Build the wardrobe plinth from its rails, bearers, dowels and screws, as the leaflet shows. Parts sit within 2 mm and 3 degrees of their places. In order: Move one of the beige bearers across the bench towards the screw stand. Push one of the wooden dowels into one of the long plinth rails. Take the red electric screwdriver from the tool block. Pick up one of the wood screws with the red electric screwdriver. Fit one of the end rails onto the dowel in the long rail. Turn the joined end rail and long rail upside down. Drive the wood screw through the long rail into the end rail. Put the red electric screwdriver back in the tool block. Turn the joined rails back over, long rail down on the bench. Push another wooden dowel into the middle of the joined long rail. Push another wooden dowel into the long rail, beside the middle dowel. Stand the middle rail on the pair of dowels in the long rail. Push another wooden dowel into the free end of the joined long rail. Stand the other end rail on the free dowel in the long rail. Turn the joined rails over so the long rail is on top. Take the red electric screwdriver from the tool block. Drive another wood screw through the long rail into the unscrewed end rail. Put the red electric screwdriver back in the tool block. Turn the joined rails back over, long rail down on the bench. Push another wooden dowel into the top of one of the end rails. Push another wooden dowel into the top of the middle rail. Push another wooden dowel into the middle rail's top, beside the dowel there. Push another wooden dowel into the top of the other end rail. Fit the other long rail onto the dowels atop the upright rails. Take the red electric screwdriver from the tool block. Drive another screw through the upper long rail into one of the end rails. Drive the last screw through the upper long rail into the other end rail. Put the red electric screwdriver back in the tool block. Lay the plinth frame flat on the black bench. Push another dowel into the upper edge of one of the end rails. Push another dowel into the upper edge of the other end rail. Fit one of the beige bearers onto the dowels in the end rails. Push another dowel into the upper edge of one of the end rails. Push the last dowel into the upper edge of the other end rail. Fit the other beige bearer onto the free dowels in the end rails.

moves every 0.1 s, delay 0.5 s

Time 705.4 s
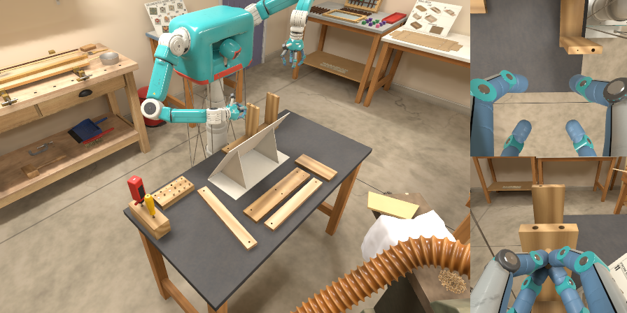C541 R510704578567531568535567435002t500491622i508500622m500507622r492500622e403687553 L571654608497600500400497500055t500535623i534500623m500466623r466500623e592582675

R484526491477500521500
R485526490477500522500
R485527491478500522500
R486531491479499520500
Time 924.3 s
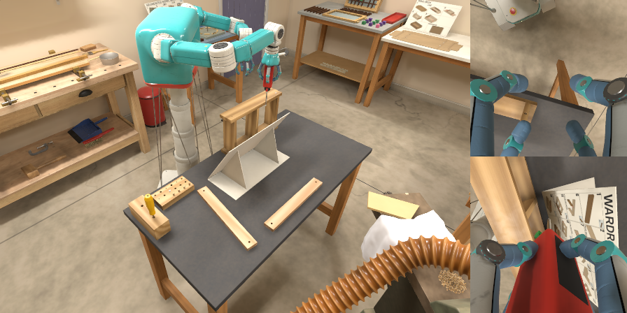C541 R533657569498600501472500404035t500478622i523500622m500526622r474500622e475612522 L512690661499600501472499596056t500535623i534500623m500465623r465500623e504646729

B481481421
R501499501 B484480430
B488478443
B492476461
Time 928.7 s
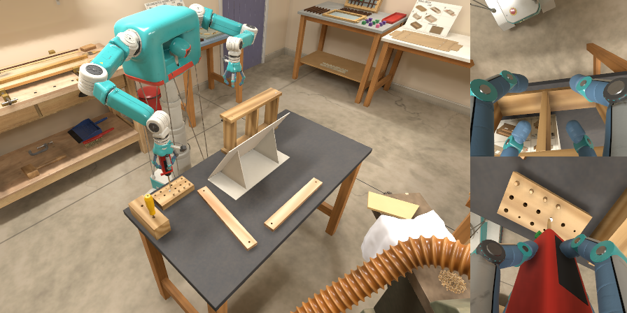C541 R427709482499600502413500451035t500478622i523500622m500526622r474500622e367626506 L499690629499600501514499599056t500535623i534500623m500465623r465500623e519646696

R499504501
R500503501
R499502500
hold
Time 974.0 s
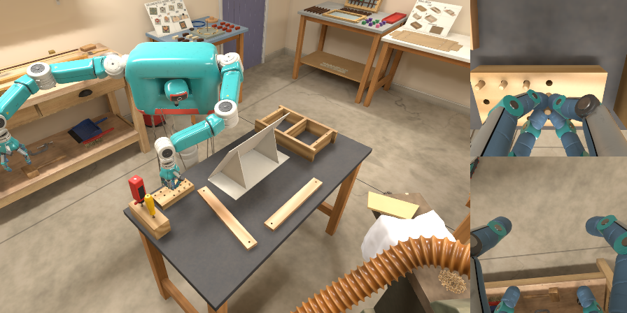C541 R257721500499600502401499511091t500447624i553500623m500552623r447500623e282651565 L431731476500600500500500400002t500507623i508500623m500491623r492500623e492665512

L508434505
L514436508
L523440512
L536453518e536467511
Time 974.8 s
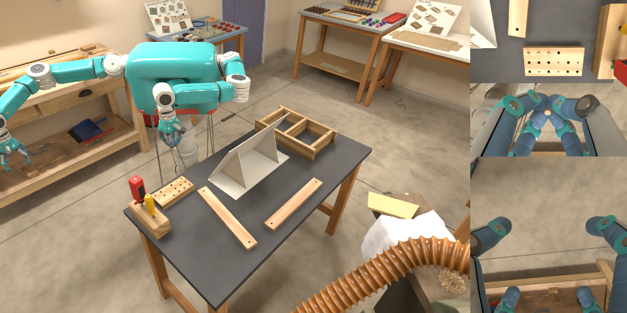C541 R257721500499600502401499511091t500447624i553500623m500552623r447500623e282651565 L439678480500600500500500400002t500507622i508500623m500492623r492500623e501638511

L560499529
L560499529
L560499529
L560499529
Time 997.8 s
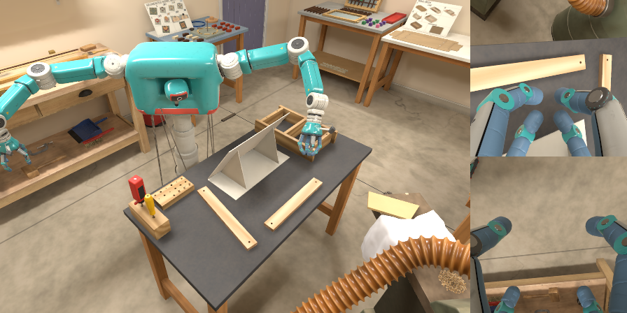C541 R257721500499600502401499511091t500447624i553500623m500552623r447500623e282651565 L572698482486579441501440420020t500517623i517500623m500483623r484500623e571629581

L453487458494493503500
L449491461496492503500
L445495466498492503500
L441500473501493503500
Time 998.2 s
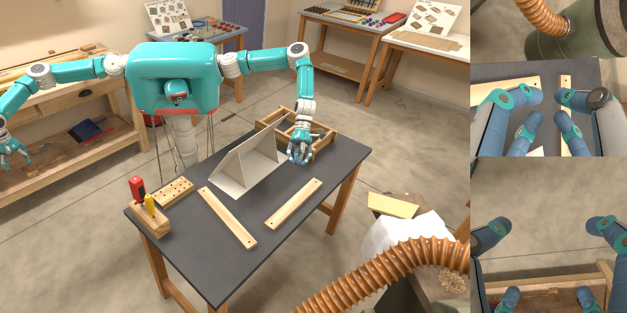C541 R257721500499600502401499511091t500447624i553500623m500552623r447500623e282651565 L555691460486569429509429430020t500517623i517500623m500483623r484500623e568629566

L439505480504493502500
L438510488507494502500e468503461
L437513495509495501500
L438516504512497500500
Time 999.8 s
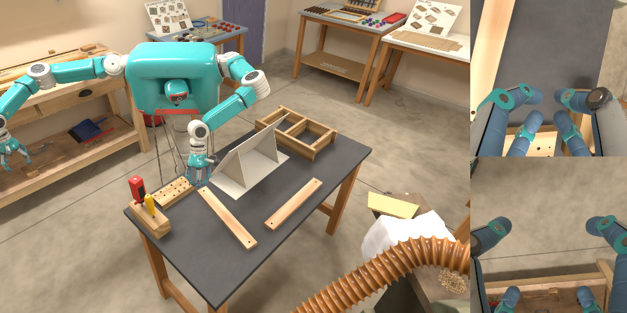C541 R257721500499600502401499511091t500447624i553500623m500552623r447500623e282651565 L461713457496594466518467407020t500517623i517500623m500483623r484500623e519636515

L480514521508504498500
L489507511504502499500
hold
hold
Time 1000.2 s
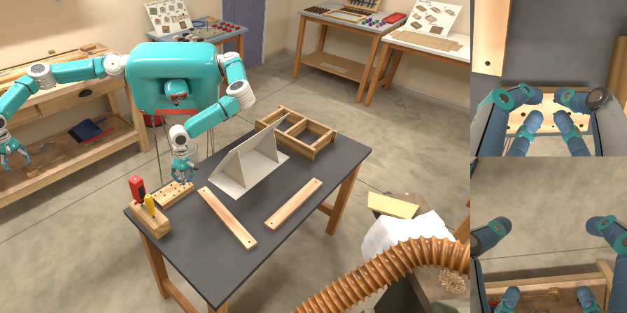C541 R257721500499600502401499511091t500447624i553500623m500552623r447500623e282651565 L441727476499600492504492400020t500517623i517500623m500483623r484500623e501647511

hold
hold
L500509501
L501520501e496510501
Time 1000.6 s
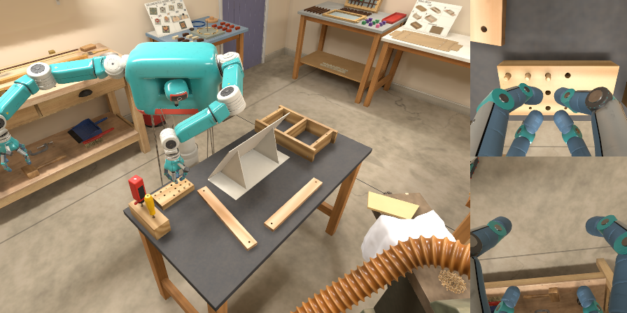C541 R257721500499600502401499511091t500447624i553500623m500552623r447500623e282651565 L435732482501600499501499400020t500517623i517500623m500483623r484500623e495651510

L501529501
L500531500
L500529501500501500500
L501522501
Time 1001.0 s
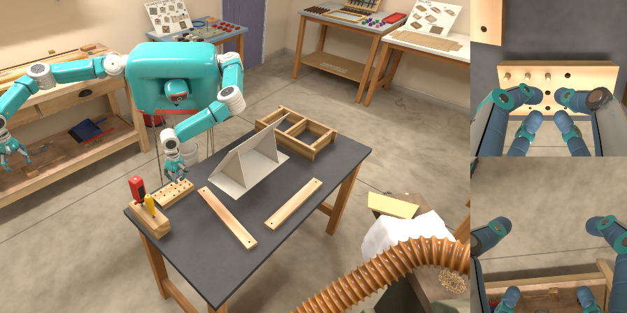C541 R257721500499600502401499511091t500447624i553500623m500552623r447500623e282651565 L436733482500600499501499400020t500517623i517500623m500483623r484500623e495652510

L500511501
L500502501
hold
hold
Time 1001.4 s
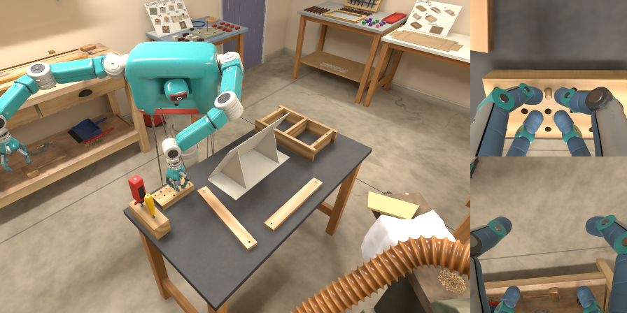C541 R257721500499600502401499511091t500447624i553500623m500552623r447500623e282651565 L436745482501600500501500400020t500517623i517500623m500483623r484500623e493657511

hold
hold
L500499500t500496500i495500500m500505500r504500500
L500500500
Lt500496500i495500500m500506500r505500500
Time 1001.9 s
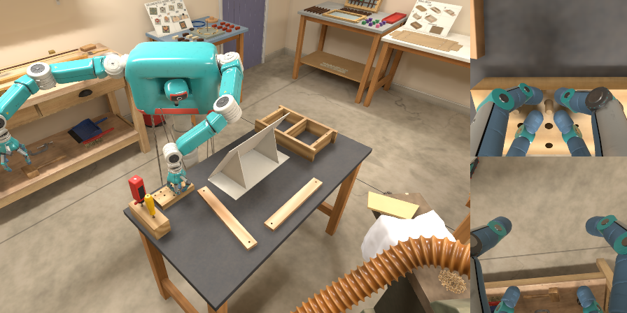C541 R257721500499600502401499511091t500447624i553500623m500552623r447500623e282651565 L436750482501600500500500400020t500517623i517500623m500483623r484500623e492662512

L500501501t500496500i495500500m500506500r505500500
Lt500496500i495500500m500505500r505500500
L500499501t500496500i495500500m500505500r505500500
L501489500i494500500r505500500
L502476502t500496498i493500496m500507496r507500496
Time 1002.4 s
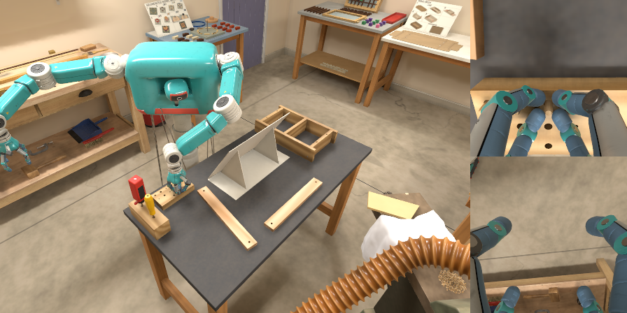C541 R257721500499600502401499511091t500447624i553500623m500552623r447500623e282651565 L436750482500600499500499400012t500513623i512500623m500487623r487500623e491662512

L505465510t500491494i485500490m500515490r514500490
L510463520t500487491i480500485m500520486r520500486
L518471533i481500487m500518488r519500488
L525479544i482500488r518500488
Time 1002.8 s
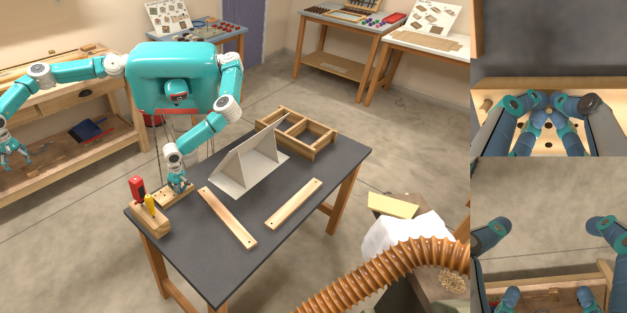C541 R257721500499600502401499511091t500447624i553500623m500552623r447500623e282651565 L436748482500600500500500400005t500510624i509500625m500491624r491500624e492661512

L528483549t500488493
L527484550500500500500
L525485548e528482508
L523486543e523484508
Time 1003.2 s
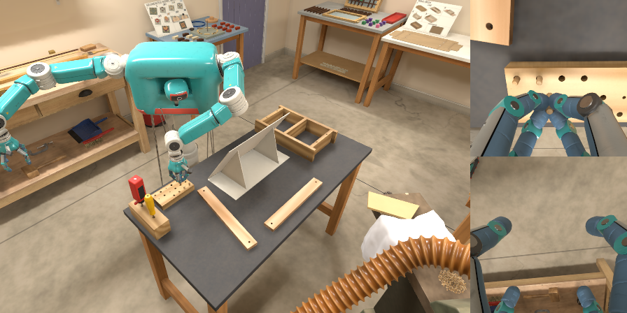C541 R257721500499600502401499511091t500447624i553500623m500552623r447500623e282651565 L440735490500600499500499400002t500509622i507500623m500493622r492500623e502649511

L518489534e516489506
L512491523
L507496513
hold
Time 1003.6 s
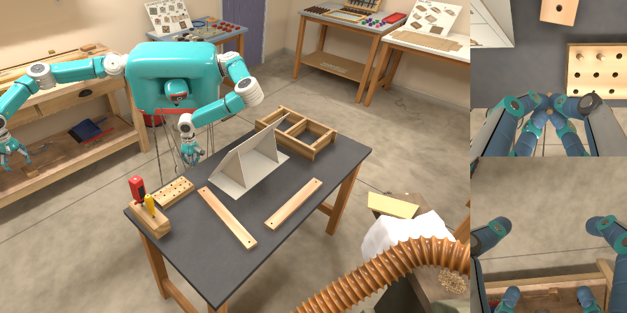C541 R257721500499600502401499511091t500447624i553500623m500552623r447500623e282651565 L452728511500600499500499400002t500509622i507500623m500493622r492500622e516640513

hold
hold
hold
B499500506
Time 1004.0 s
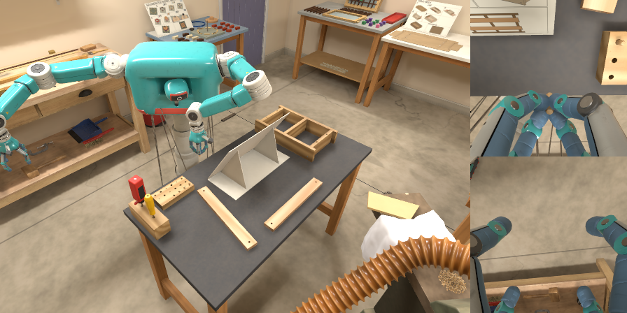C541 R257721500499600502401499511091t500447624i553500623m500552623r447500623e282651565 L458724522500600499500499400002t500509622i507500623m500493622r492500622e521637515

B498500516
B497500528
R501498500 B496501539
B495502549
R501499499 B494503558
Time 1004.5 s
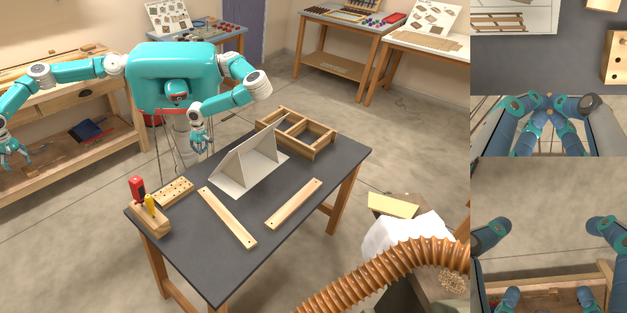C541 R257721500499600502401499511091t500447624i553500623m500552623r447500623e282651564 L458725522500600500500500400002t500509622i507500623m500493622r492500622e521637516

R501499499 L501499501 B493504567
B492506574
B491508580
R501499500 B491510585
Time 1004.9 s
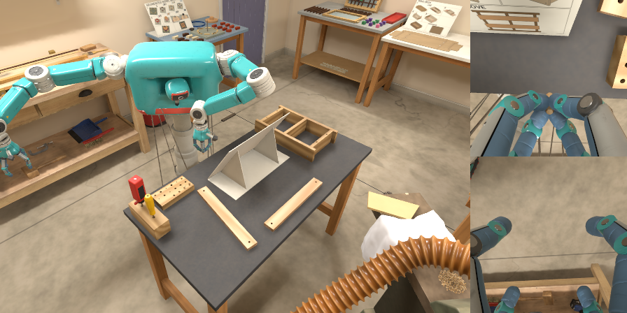C541 R263721490499600502400499504091t500447624i553500623m500552623r447500623e284651556 L463724526500600500507500400002t500509622i507500623m500493622r492500622e526637523

B490511589
B490514589
L500499501 B490516587
B490519582
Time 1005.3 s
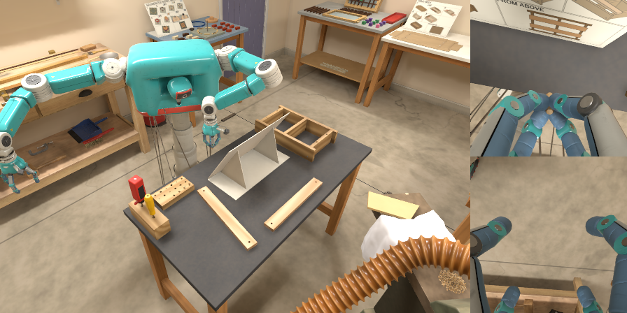C541 R286721462498600502401499484091t500447624i553500623m500552623r447500623e294651528 L474724537500600500526500404002t500509622i507500623m500493622r492500622e538637551

B490521577
Li482501488m499517489r518501488 B490524570
Li482501488m499517489r518501488 B491526560
R499499501 Li482501488m499517489r518501488 B492528551
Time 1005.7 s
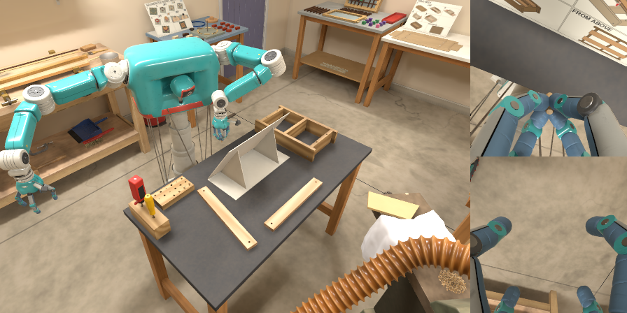C541 R319721436498600501407499462091t500447624i553500623m500552623r447500623e312651502 L485724552500600500548500412002t500509622i507500623m500493622r492500622e544637579

L500499499i482501488m499517489r518501488 B493530536
R498499500 Li482501488m499517489r518501488 B494531523
R497499501 Li482502488m499517489r518502488
Li482502488m499517489r518502488
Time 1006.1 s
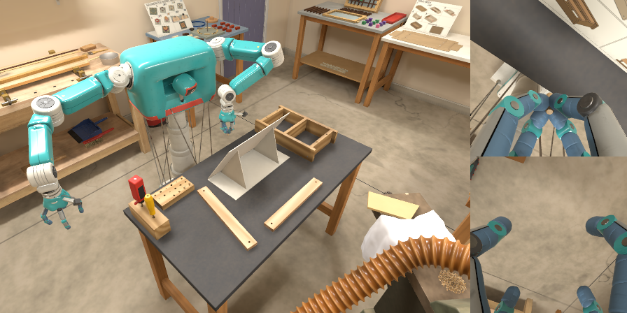C541 R349721421498600501416499446091t500447624i553500623m500552623r447500623e330651484 L491725565500600500563500422002t500509622i507500623m500493622r492500622e544637603

Li482502488m499517489r518502488
Li482502488m499517489r518502488
R499499500 Li482502488m499517489r518502488
Li482502488m499517489r518502488
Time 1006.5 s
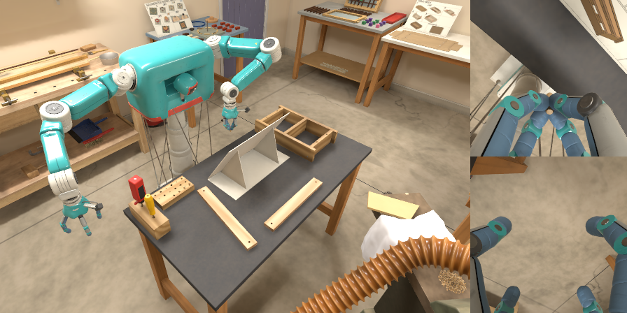C541 R363721415497600501421499439091t500447624i553500623m500552623r447500623e336651479 L493725571500600500569500428002t500509622i507500623m500493622r492500622e543637610

Li482502488m499517489r518502488
Li482502488m499517489r518502488
Li482502488m499517489r518502488
L500499500i482502488m499517489r518502488
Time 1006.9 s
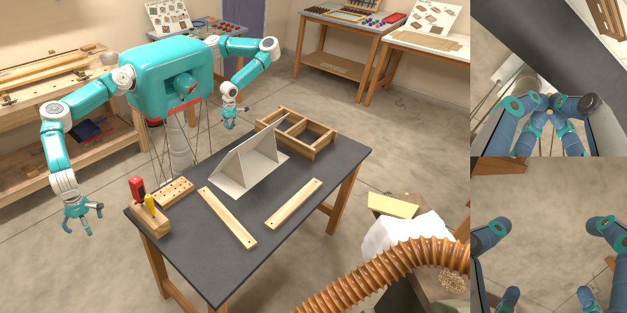C541 R363721415498600501421499439091t500447624i553500623m500552623r447500623e336651479 L493725572500600500570500428002t500509622i507500623m500493622r492500622e542637611

L502499502i482502488m499517489r518502488 B500500500
L513498506500498500500i482502488m499517489r518502488
L527497511500497500500i482502488m499517489r518502488
L540496518500496500500i482502488m499517489r518502488
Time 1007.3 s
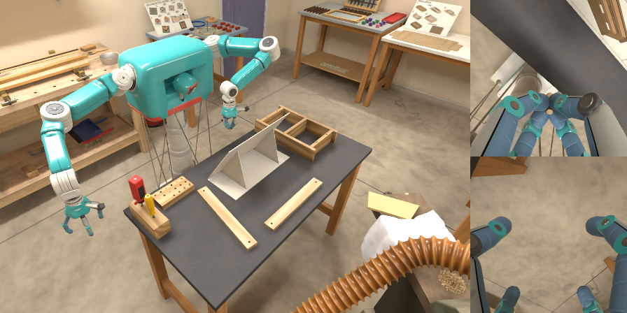C541 R364721415498600501421499438091t500447624i553500623m500552623r447500623e337651479 L493724572500600500570500429002t500509622i507500623m500493622r492500622e542637612

L549496525501494500500i482502488m499517489r518502488
R498498501 L552497530501494500500i482502488m499517489r518502488e510491554
L553497533500494500500i482502488m499517489r518502488e505490555
L550496538500493500500i482502488m499517489r518502488e501491558
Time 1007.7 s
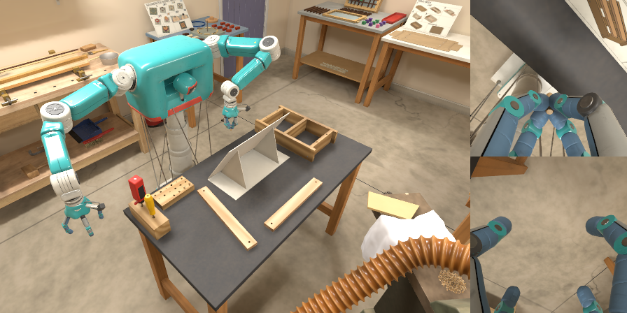C541 R365721415498600501422499438091t500447624i553500623m500552623r447500623e337651479 L497724574500600500572500430002t500509622i507500623m500493622r492500622e544636618

L547496543501493500500i482502488m499517489r518502488e497493558
L543496547500494500500i482502488m499517489r518502488e492494557
L538497550500494500500i482502488m499517489r518502488e487494555
L532500549500494499500i482502488m499517489r518502488
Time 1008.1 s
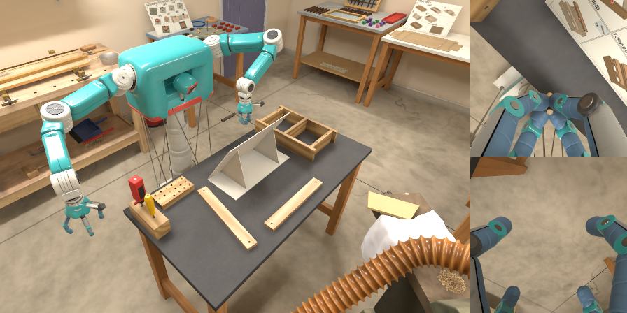C541 R364721415498600501422499438091t500447624i553500623m500552623r447500623e337651479 L518723584500600501577500436002t500509622i507500623m500493622r492500622e549632641

L525506543500494499500i482503488m499517489r518502488
L515515527i482503488m499517489r518503488
L506520511i482503488m499517489r518503488
L501513502i482503488m499517489r518503488
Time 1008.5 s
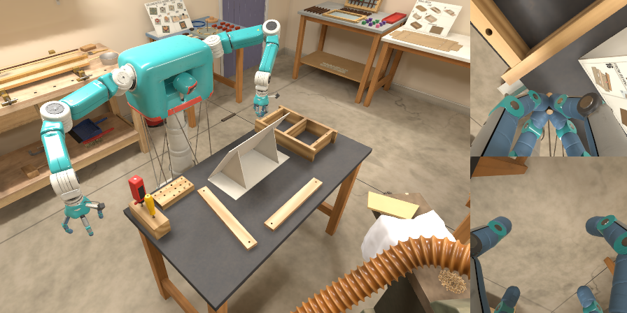C541 R364721415498600501422499438091t500447624i553500623m500552623r447500623e337650479 L536722600500600500582501443002t500509622i507500623m500493622r492500622e547630660

Li482503488m498517489r518503488
Li482503488m498517489r518503488
Li482503488m498517489r518503488
L500499500i482503488m498517489r518503488
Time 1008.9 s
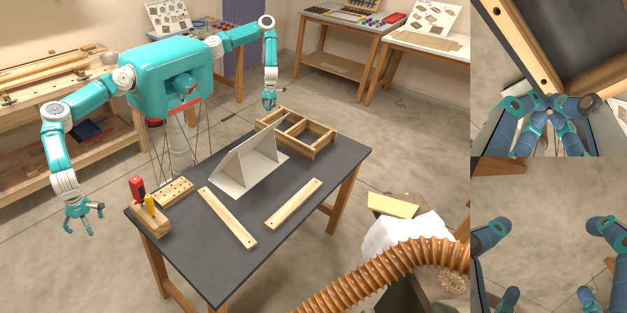C541 R364721415498600501422499438091t500447624i553500623m500552623r447500623e336651479 L547727618500600500586500450002t500509622i507500623m500493622r492500622e543631675

L499501501i482503488m498516489r518503488
L498503502i482503488m498516489r518503488
L498504503i482503488m498516489r518503488
L498503503i482503488m498516489r518503488
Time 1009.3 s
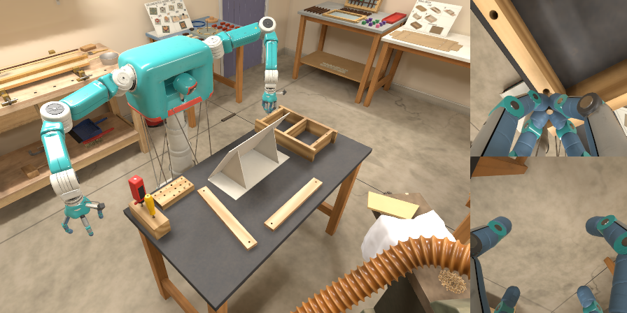C541 R364721415498600501422499438091t500447624i553500623m500552623r447500623e336651479 L547729618500600500586500450002t500509622i507500623m500493622r492500622e543632675

L498504501i482503488m498516490r518503488
L498505500i482503488m498516490r518503488
L498506500i482503488m498516490r518503488
L499506501i482503488m498516490r518503488
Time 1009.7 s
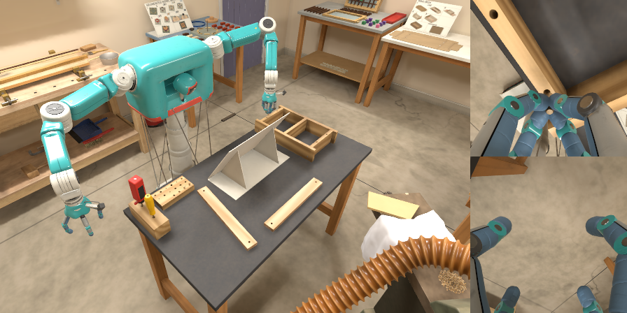C541 R364721415498600501422499438091t500447624i553500623m500552623r447500623e336651479 L547730618501600500586500450002t500509622i507500623m500493622r492500622e543632675

L500506501i482503488m498516490r518503488
L500505500i482503488m498516490r518503488
R501499500 L501503501i483503488m498516489r518503488
Li483503488m498516489r518503488
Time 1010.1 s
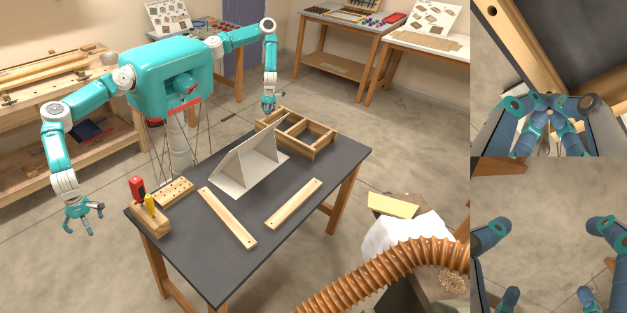C541 R364721415498600501422499438091t500447624i553500623m500552623r447500623e336651479 L546733618500600500586500450002t500509622i507500623m500493622r492500622e544634674

L501502501i483503489m498516490r518503489
Li483503489m498516490r518503488
L501501501t500491495i488502492m499512493r513502492
L501497501t500497498i496501498m500504498r504501498
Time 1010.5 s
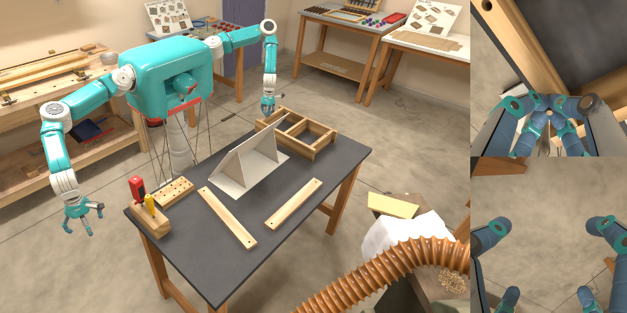C541 R364721415498600501421499438091t500447624i553500623m500552623r447500623e336651479 L546735618500600500586500449002t500509622i507500623m500493622r492500622e544635673

L501493501t500501500i501500500m500499500r499500500
L501489501t500502500i502500500m500498500r498500500
L500486500t500503500i503500500m500498499r499500499
L499487500t500502500
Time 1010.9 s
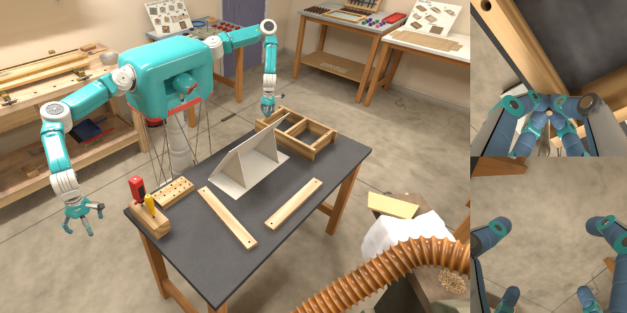C541 R364721415498600501421499438091t500447624i553500623m500552623r447500623e337651479 L546735618501600500586499449002t500508622i507500622m500493622r492500622e544635673

L499491500i503500500m500497500r498500500
L500495501t500501501i503500501m500497501r498500501
Lt500502501r498500501
hold
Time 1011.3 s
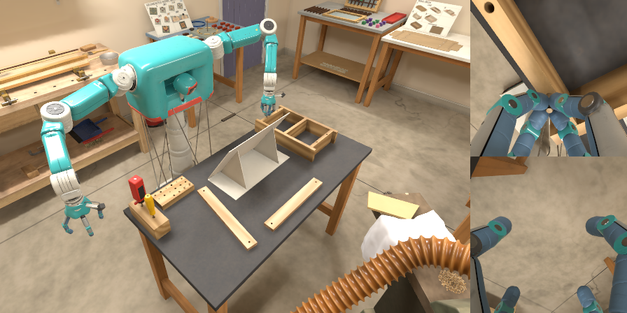C541 R364721415498600501421499438091t500447624i553500623m500552623r447500623e336651479 L546733619500600500586500449006t500510622i509500622m500490623r489500623e544634674

Lr499500500
Lt500495500i495500500m500504500r504500500
L499499500
L499500501t500495500i495500500m500504500r505500500
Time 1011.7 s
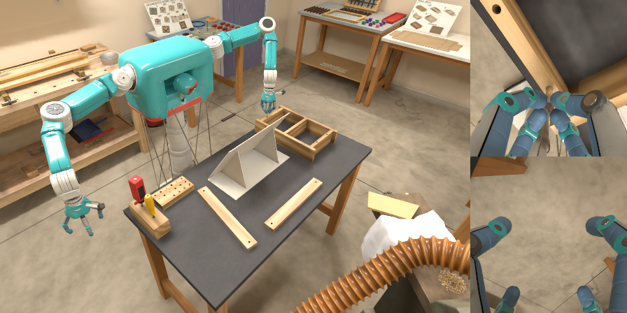C541 R364721415498600501421499438091t500447624i553500623m500552623r447500623e336651479 L546729619500600500586500449011t500512623i512500623m500488622r488500623e543632676

L499500501t500495500i494500500m500505500r505500500
L499500501t500495500i494500500r505500500
L498501501t500495500m500505500r506500500
L498501501t500496498i494500497m500504498r505500498
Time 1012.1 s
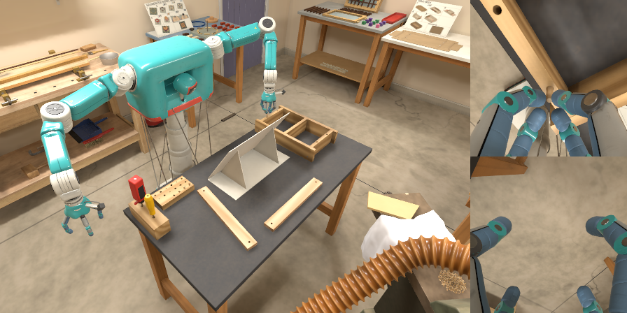C541 R364721415498600501421499438091t500447624i553500623m500552623r447500623e336651479 L546729619501600500586500449009t500511623i511500623m500489623r489500623e543632676

Lt500493496i490500495m500508496r509500495
L499501501t500492496i490500495m500509496r509500495e501498497
L499506501t500493497
L499510500
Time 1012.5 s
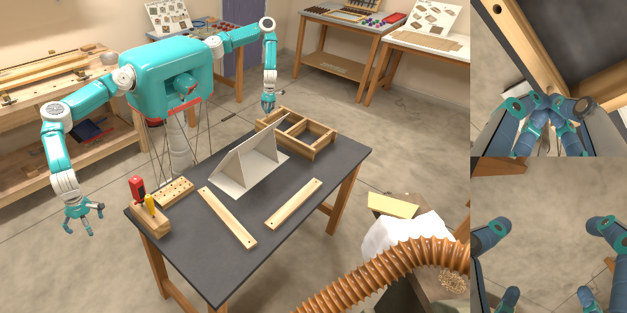C541 R364721415498600501421499438091t500447624i553500623m500552623r447500623e336651479 L546730619501600500586500449002t500507625i508500625m500492624r492500624e543632676

L499513500500500501500
L499516502t500491496i486500493m500511494r512500494
L498517503t500491495i488500494m500508495r510500495
L498518503i487500493m500510494r511500494
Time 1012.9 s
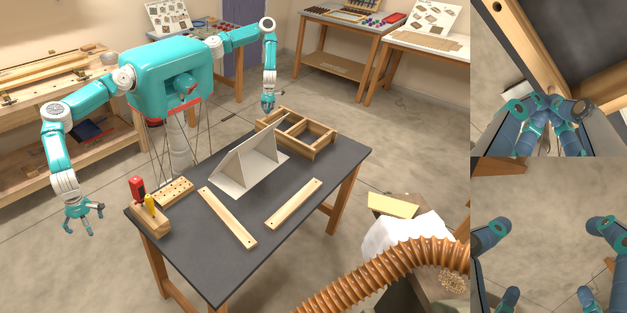C541 R364721415498600501421499438091t500447624i553500623m500552623r447500623e336651479 L546731619500600500586500449000t500506624i507500625m500493624r493500624e543632675

L498516503t500489494i485500492m500512493r513500493
hold
hold
L498514503
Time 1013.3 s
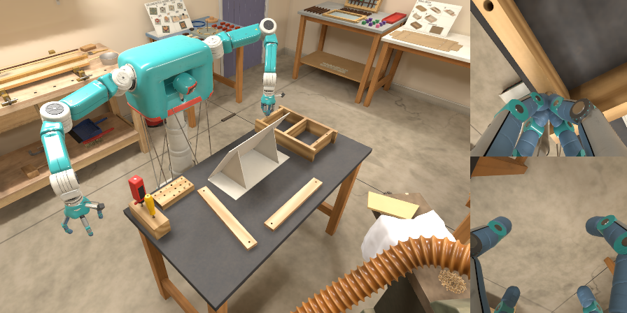C541 R364721415498600501421499438091t500447624i553500623m500552623r447500623e337651479 L546734618501600499586499449000t500507625i507500625m500494624r494500624e544634673

L498515503
L498516503
L498516503
L498516503
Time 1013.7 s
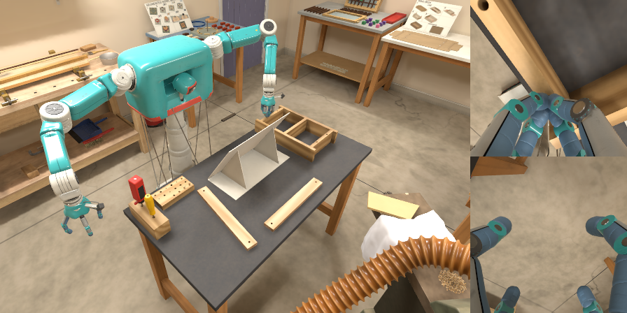C541 R364721415498600501421499438091t500447624i553500623m500552623r447500623e337651479 L546736618501600499586499449000t500506624i507500625m500494623r494500624e545635673

hold
hold
L498506503t500492496i488500494m500509495r509500495
L499496503t500497499i496500498m500503499r503500499
